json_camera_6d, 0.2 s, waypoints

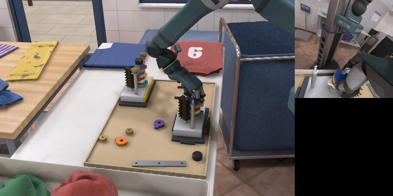R 169 5 1299, 25 72 65, 69 34 -63, 23, tips 16 19 124, 15 70 125, 7 45 66. Base. Camera 805, -5 -86 -52
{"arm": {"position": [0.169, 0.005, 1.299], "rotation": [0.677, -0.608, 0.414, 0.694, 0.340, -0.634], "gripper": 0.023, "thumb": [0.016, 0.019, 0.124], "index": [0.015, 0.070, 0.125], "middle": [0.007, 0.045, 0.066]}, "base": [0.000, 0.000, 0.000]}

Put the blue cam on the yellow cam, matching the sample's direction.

{"arm": {"position": [0.169, 0.004, 1.299], "rotation": [0.676, -0.609, 0.414, 0.695, 0.340, -0.634], "gripper": 0.026, "thumb": [0.016, 0.016, 0.124], "index": [0.015, 0.073, 0.125], "middle": [0.007, 0.045, 0.066]}, "base": [0.000, 0.000, 0.000]}
